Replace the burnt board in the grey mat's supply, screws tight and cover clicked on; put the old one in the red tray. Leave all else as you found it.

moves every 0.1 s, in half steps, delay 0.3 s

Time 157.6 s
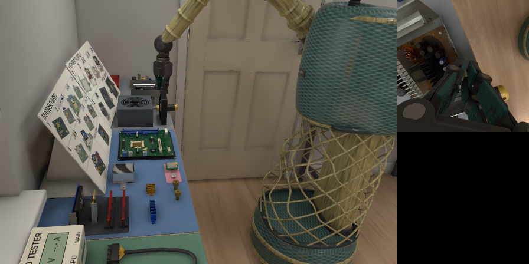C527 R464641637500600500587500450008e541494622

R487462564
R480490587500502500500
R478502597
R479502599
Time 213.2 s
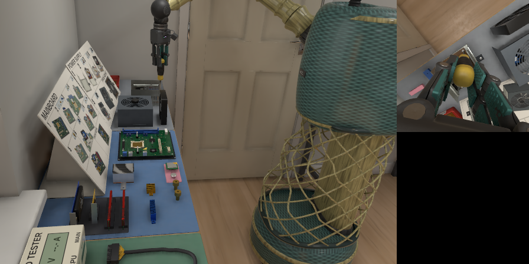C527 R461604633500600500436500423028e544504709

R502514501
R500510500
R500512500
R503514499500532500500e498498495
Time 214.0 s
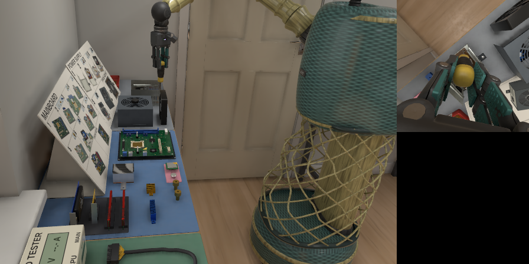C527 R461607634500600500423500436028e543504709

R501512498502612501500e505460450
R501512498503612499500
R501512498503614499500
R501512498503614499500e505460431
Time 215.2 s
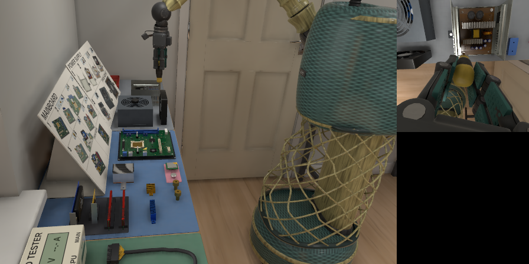C527 R461608632499600499525501597029e549480673

R498510499503614499500
R498510499503614499500e505500409
R497510501502614501500e505504414
R498510504502614501500e505508414
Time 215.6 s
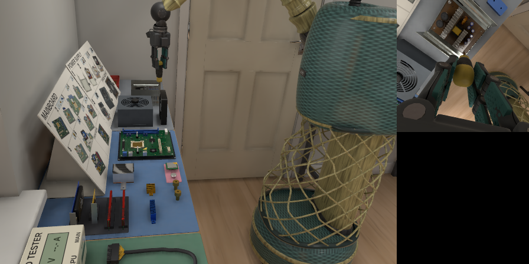C527 R460608632500600499589500545028e551476656

R498508504502614501500
R499508502502588501500
R500508500502542501500
R502508501502512501500
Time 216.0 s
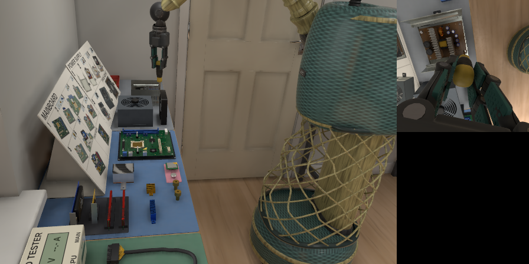C527 R460608633500600499592499461028e553476637

hold
hold
R500498500
R500488500500492500500
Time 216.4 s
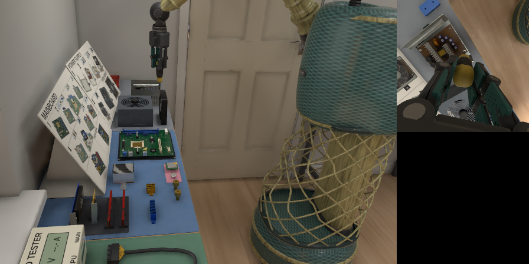C527 R460608633500600500577500436028e554477628

R500488500500452500500
R503492499500410500500
R503498497500392500500e494490584
R503498497498388499500
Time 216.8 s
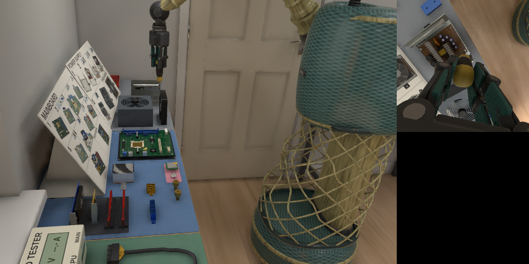C527 R460607633500600500581500442028e555476628

R503498497498388499500
R503496497498388499500
R503498499498390499500
R503498499498390499500e490514589
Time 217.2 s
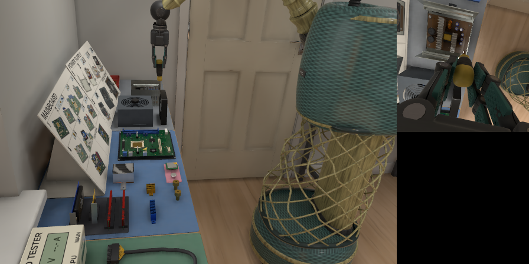C527 R460606632500600500598500520028e554474645

R504500500498388499500
R504500502498388499500
R504500502500388500500e488528582
R502498501500388500500
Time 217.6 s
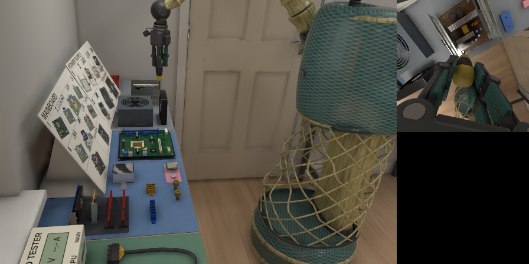C527 R461606632500600500550500587028e552476663

R502498501498388499500
R502498501498388499500e489540573
R502498501498390499500
R502498501498388499500
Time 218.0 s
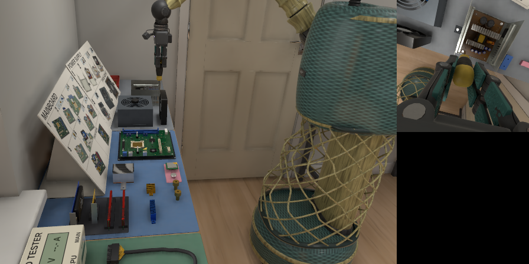C527 R461605633500600500467500594028e549481680

R502500501498388499500e489542558
R502498501500388500500
R501498503497390501500e491544548
R499498502498392499500
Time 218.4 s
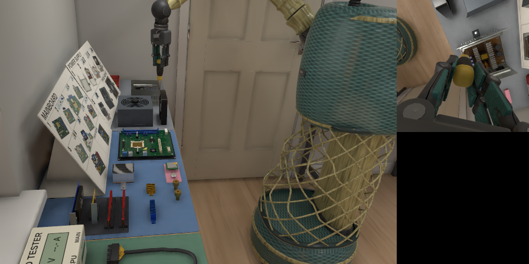C527 R461605633500600500407500537028e547490695

R498500504498392499500e490544539
R497498501500396500500
R498498499499430502500
hold
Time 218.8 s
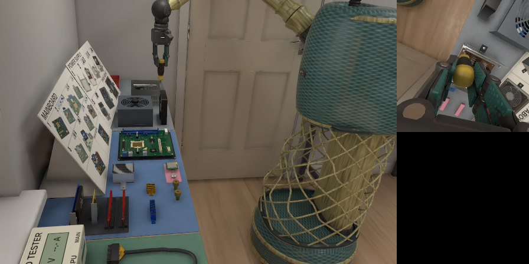C527 R461605634500600500410500456028e545499705

R501498498500496500500
hold
R501500498
R501500498500500500500
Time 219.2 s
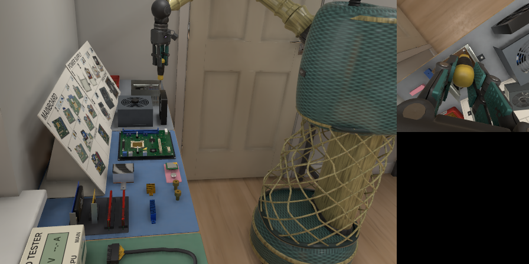C527 R461605634500600500436500424028e544504710

hold
R501502498
R502510501e498510506
R502516501
R502516501
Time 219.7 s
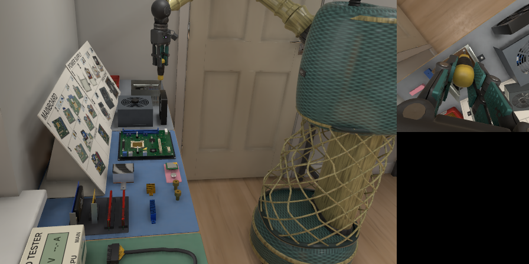C527 R461605634500600500436500423028e544504710

R502512501
R503510499
R501512498500516500500
R503512499500558500500
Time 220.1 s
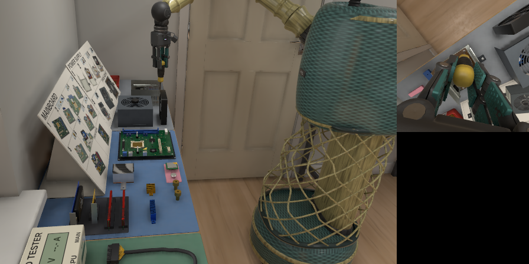C527 R461607634500600500436500423028e543506710

R503512497500592500500e504474476
R503512497500606500500e504470469
R503512497500608500500e505464461
R502512496502612501500e506460455
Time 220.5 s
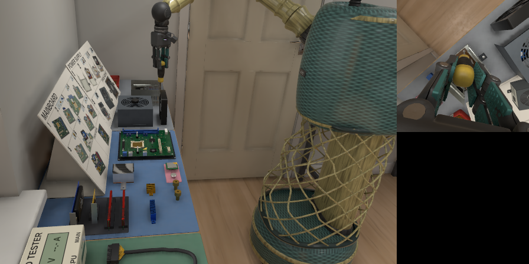C527 R462607634500600500422500437028e544503708

R502512494502614501500e505460446
R500512496503614499500e505460440
R500512496503614499500e505460435
R499512497503614499500
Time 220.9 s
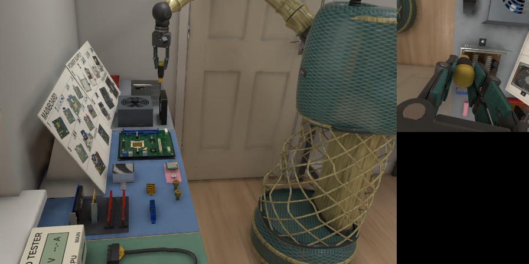C527 R462608633500600499401500513028e545495701

R499512497501614498500
R498510499501614498500
R496510498502614496500e504474422
R496510498503614497500e504478422
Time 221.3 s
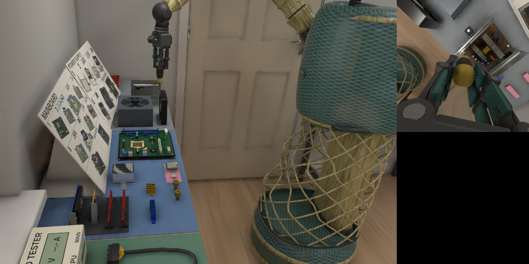C527 R462608632499600499445500583028e547486687

R497510501503614499500
R497510501503614499500
R497510503503614499500
R497510503503614499500e506492412
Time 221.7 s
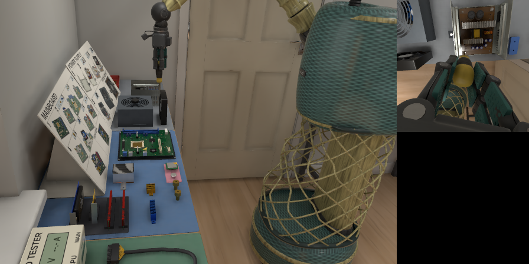C527 R461608631500600499527501596028e549479671

R497508503503614499500e504498415
R498508504501616498500
R498508504500614500500
R500508504503614499500
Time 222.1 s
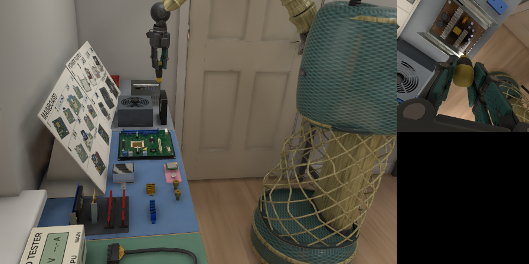C527 R460608632500600500590501543028e551476654

R500508504503604499500
R499508502502562501500e502510453
hold
hold
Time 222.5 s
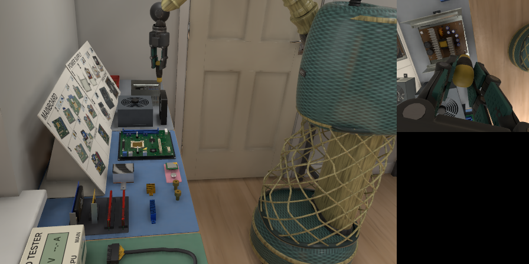C527 R460608633500600499591500459029e553476635

hold
R500496500
R501488498502494501500
R501486498500454500500
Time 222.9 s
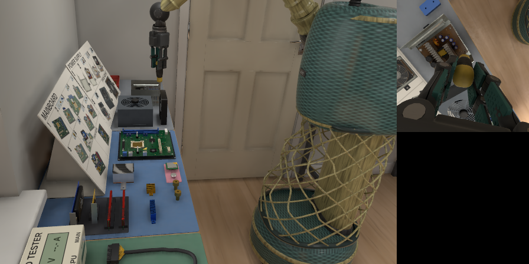C527 R460608633500600499577499436028e554477630

R503492497500410500500
R503498499500392500500e492492583
R502500496498388499500
R502498496498388499500
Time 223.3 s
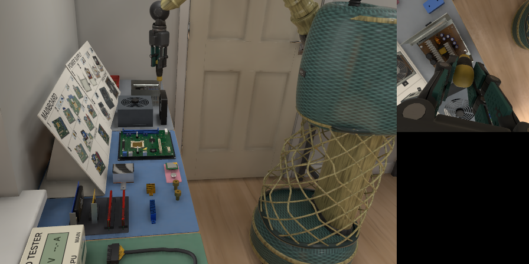C527 R460607632500600500586500449028e554475632

R503496497498388499500
R505498498498390499500e490510587
R505498498498388499500
R504498500498388499500e489520584
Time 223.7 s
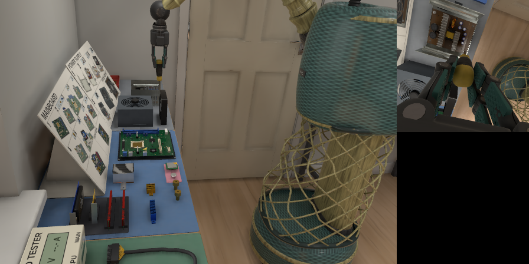C527 R460606632500600500595500530028e553474650

R504498500500388500500
R504500500500388500500e489528580
R504498500498390499500
R504498502498388499500
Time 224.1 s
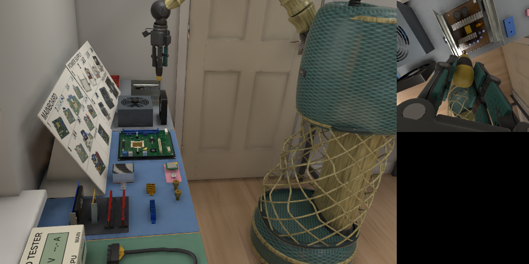C527 R461606632500600500540500592028e551477668

R504500502498388499500e490540572
R504498502498388499500
R503498503498388499500e491542565
R502498505500388500500
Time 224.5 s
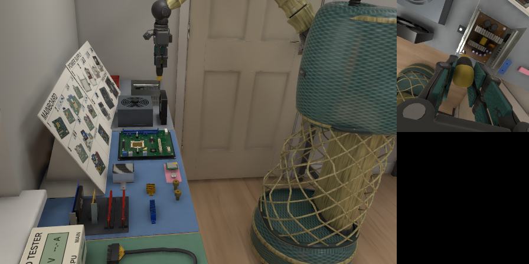C527 R462605632500600500457500590028e549484685

R502500505500388500500e491544555
R499500502498390499500
R499498502498392499500
R497498503497394501500e493540538
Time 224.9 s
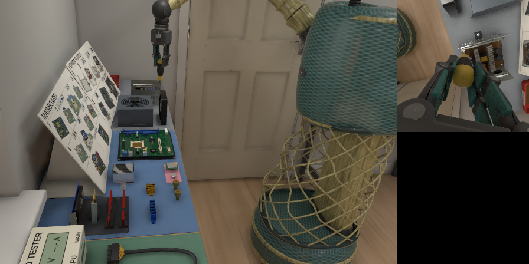C527 R462605633500600500404500527028e546493699

R497498501498398499500
R497498501498430499500
R500500500500472500500
R501498498
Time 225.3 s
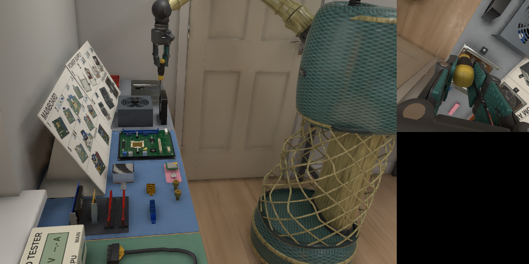C527 R462605634500600500421500439028e544504710

R501498498
hold
R499508502
R499514502
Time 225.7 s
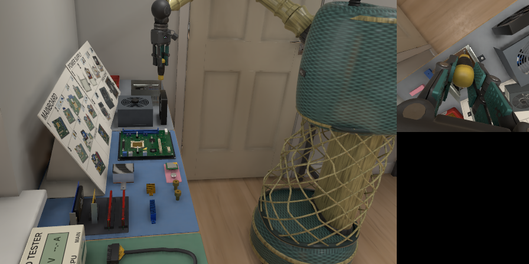C527 R461605634500600500436500423028e544505711

R500516500e494512504
R500512500
R500510500
R500510500500502500500
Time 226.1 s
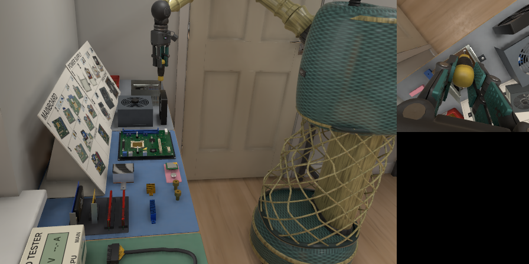C527 R461606635500600500436500423028e544506711

R503510499500536500500
R505510498500580500500e505476478
R506510496502602501500e506468470
R504510495502608501500e506464464
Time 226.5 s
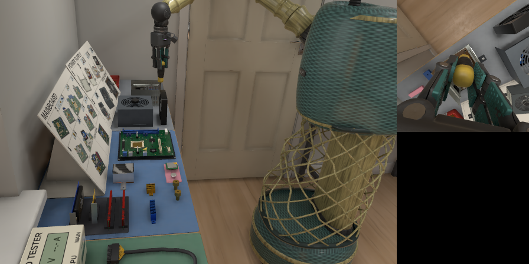C527 R461608635500600500435500424028e543507711

R502510494502610501500e505460457
R502510494502612501500e505458450
R502510494502614501500e506456444
R500510496502614501500e506458438
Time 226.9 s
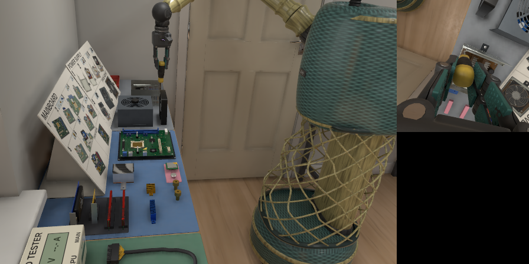C527 R462608634500600500402500482028e544500705

R500510496503614499500e506460431
R498510495503614499500e504462426
R497510497503614499500e504464422
R497510497503614499500e505468420
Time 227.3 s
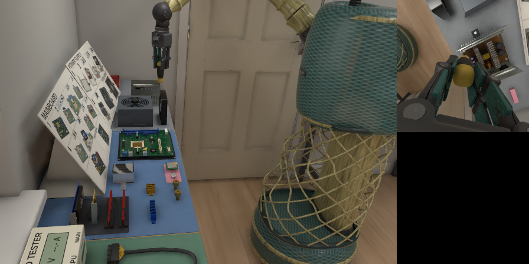C527 R462608633500600499422500562028e546490694

R496510498503614499500e505472418
R496508500503614499500e505476414
R496508500503614499500e505480414
R496508500503614499500
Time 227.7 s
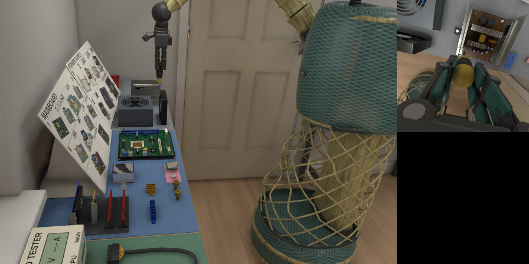C527 R461608632499600499495501600028e548482679

R497508503503614499500
R497508503503614499500
R497508503503614499500e506496412
R498508504502612501500e506502416
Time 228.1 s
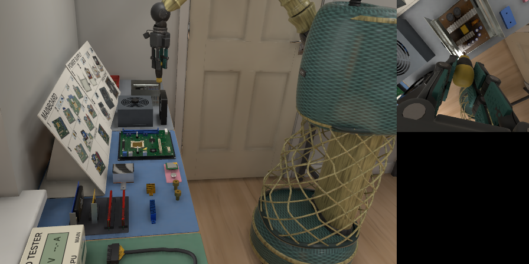C527 R460608632500600499573501569028e550477662

R498506504502614501500e508504412
R500506504502614501500
R499506502502586501500
R499506502502540501500
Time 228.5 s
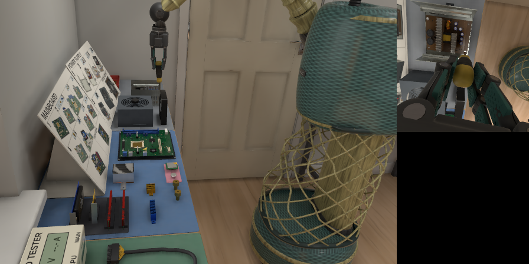C527 R460608632500600499600500491028e552475644

hold
hold
R502504501
R503496499
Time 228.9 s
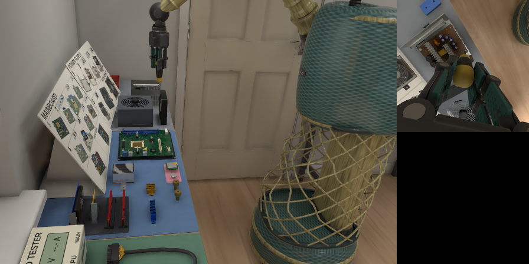C527 R459609633500600500577500436028e553477631

R501486498502492501500
R501486498502452501500
R502492496500410500500e495490569
R502498496498392499500e491494589
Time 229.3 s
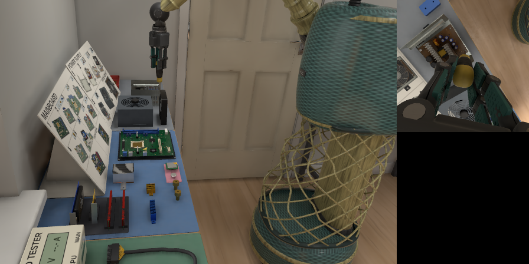C527 R460608633500600499577500436028e554476631

R501498498498390499500
R503498497498390499500
R504496495498388499500e490506587
R505498498498388499500
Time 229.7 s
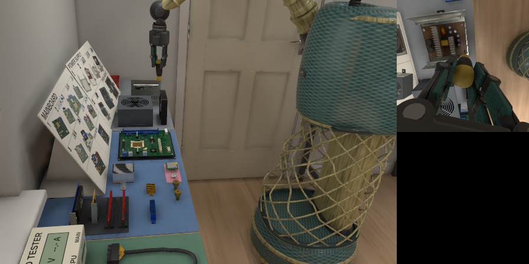C527 R460607632500600500599500488028e554475642

R504500500498388499500e489516586
R505500498500388500500e489522586
R505498498500390500500
R506498500498390499500
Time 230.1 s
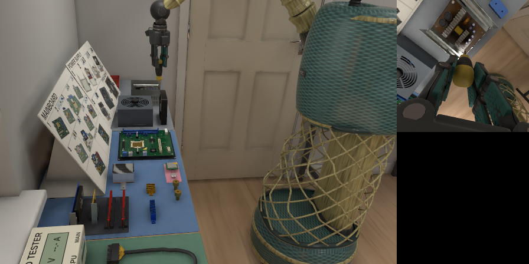C527 R460606632500600500574500567028e552476660

R504498502498388499500
R506498502498388499500e489536575
R506498502498388499500
R503498503500388500500e492542568
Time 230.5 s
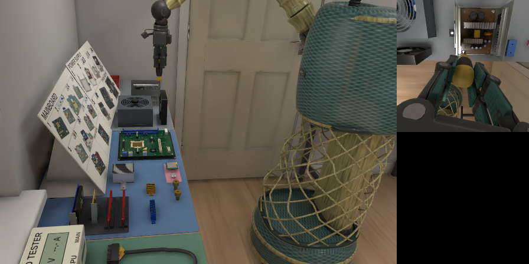C527 R461606632500600500499500600028e549481678

R503500503500388500500
R501500503498388499500
R500498504498388499500e491544555
R500498506498390499500
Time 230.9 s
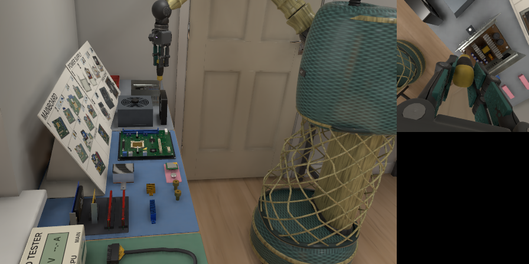C527 R462605633500600500424500564028e547489693

R498498506498392499500
R495498502497392501500e491542537
R496498500499396502500
R497500501500430500500
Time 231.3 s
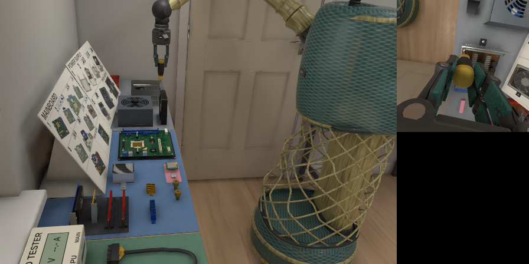C527 R462605634501600500401501485028e545498705

hold
R501498498500496500500
hold
hold
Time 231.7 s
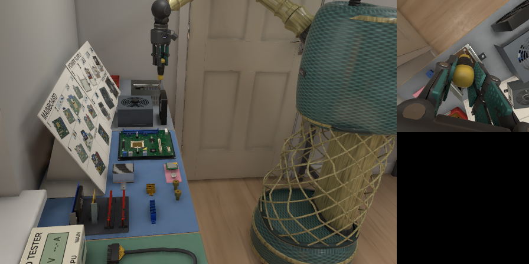C527 R461605635500600500434500424028e544505711

R500508500500500500500
R502516501e496512505
R503516499
R500512500
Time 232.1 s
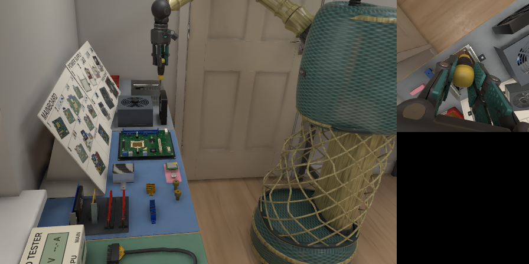C527 R461605635500600500436500423028e544505711

R501510498
R501508498500502500500
R503510497500536500500
R505510498500580500500e506476481
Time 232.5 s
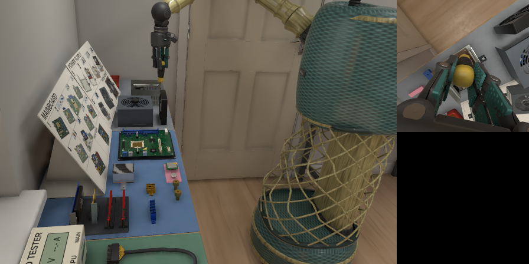C527 R461608635500600500436500423028e543507711

R506510496500602500500e507468473
R507510494502608501500e505464466
R505510493502610501500
R502510494502612501500
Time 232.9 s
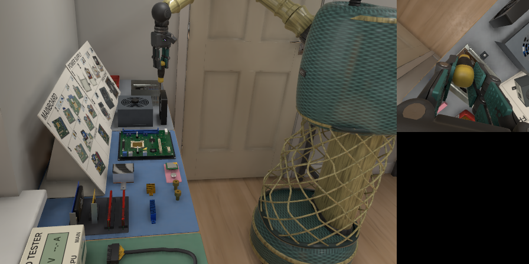C527 R462608635500600500417500445028e544504709

R500510494503614499500e505460446
R500510494503614499500
R498510495503614499500
R498510495503616499500e504462428
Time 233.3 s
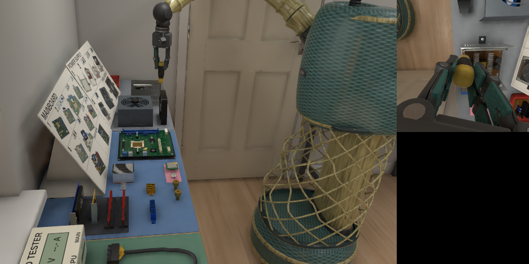C527 R463608633500600499403500523028e546495700

R497510497503614499500e504466426
R494508498503614499500e505468420
R494508498503616499500e506470416
R496508498503616499500e506472412
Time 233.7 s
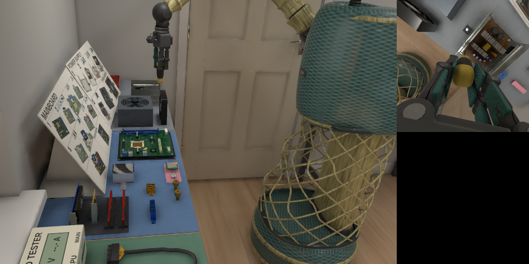C527 R462608632500600499454500589028e547486688

R496508500503596499500e505480424
R497508501503568499500e502490447
R499508502503550499500
R500500500500486500500
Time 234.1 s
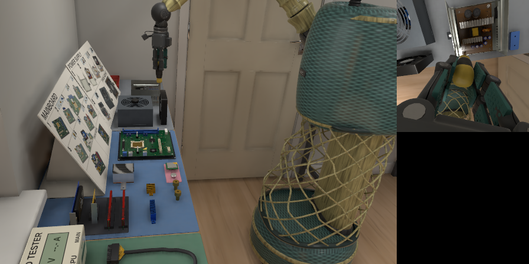C527 R461608631500600499535501593029e549480672

hold
hold
R500500500
hold
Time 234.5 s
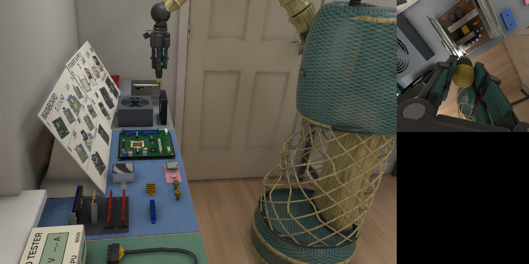C527 R461608631499600500556500583029e550478666

R501492498500496500500
R499474497500486500500
R499454497500466500500
R501440498500434500500
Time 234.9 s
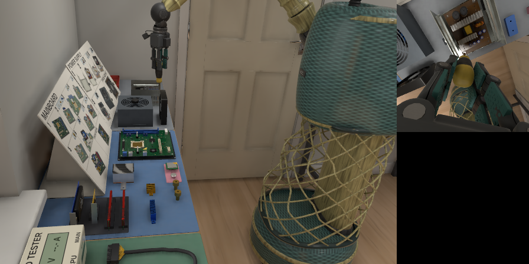C527 R460608631500600500552500585029e550478667

R495442502501412498500
R477454514501404498500e491528574
R458472524498402499500
R441486534498400499500
